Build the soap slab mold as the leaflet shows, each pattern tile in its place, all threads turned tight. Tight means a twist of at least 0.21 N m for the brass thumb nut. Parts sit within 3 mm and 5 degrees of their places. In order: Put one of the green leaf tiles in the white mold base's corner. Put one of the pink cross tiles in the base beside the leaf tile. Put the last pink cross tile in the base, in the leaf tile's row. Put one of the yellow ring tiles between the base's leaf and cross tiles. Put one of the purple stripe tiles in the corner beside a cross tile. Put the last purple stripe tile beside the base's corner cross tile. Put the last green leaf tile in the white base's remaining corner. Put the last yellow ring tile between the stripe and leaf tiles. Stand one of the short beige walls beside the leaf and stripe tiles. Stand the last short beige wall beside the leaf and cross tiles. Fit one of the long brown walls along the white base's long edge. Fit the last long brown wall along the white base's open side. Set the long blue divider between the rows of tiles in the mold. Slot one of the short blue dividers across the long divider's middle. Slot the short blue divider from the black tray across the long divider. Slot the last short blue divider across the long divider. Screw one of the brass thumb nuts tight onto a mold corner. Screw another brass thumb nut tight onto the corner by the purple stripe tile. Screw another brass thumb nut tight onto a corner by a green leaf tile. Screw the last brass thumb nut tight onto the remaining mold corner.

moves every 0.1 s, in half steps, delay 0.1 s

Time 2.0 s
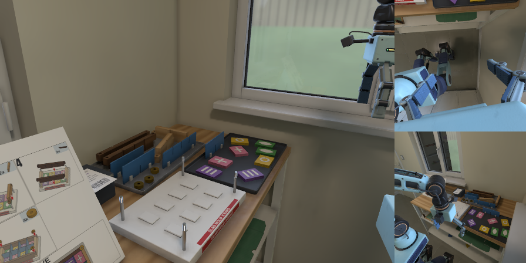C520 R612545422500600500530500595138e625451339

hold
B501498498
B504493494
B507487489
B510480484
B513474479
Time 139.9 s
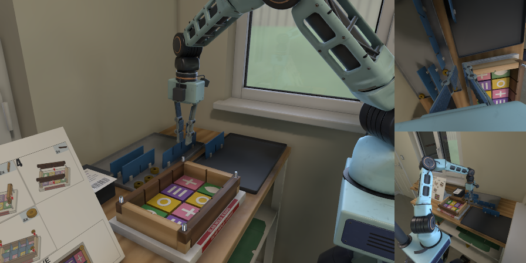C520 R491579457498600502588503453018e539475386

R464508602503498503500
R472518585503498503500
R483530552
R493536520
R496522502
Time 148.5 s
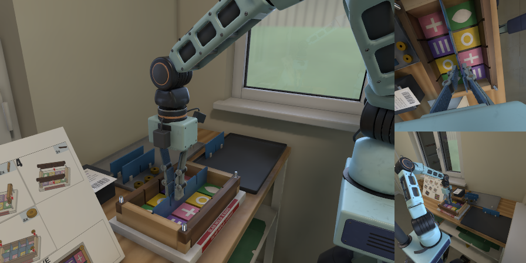C520 R488588395501600501585500448014e550472354

R467438548499498501500
R450466576
R440500594500496503500e436540542
R434520600
R436518598502496504500
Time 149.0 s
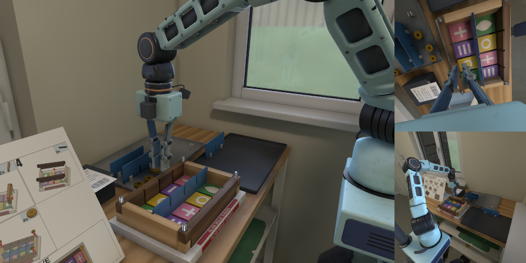C520 R476579413500600501587500450014e543474362

R435518603503496505500
R434518600500496506503
R434518600500496506503
R441518590502496504500
R455514568502496504500
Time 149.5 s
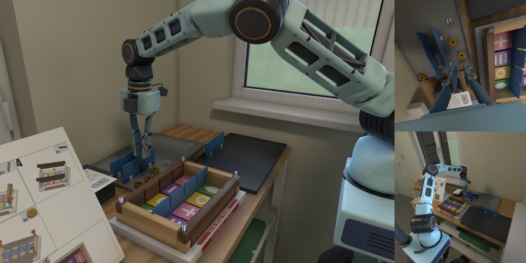C520 R459584440498600501588503453017e527490382

R470508546
R484502521
hold
R499500499
hold
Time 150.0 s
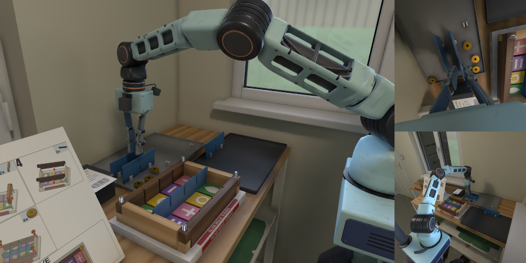C520 R453586448496600502589504454017e523498393

hold
R494516500500500503500
R493534499502500504500
R494540500
R499532499
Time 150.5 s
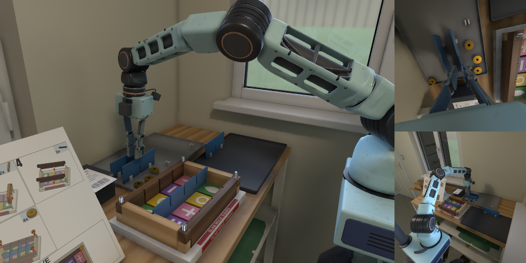C520 R452590448495600502589506455017e522499392

R500530500
R500526500
R500516500
hold
hold
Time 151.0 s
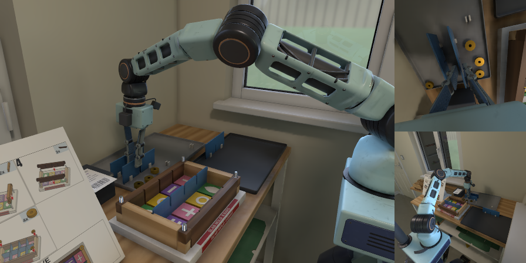C520 R452596448494600502589506455017e521502392

R500500500500500500483
hold
hold
hold
hold
hold
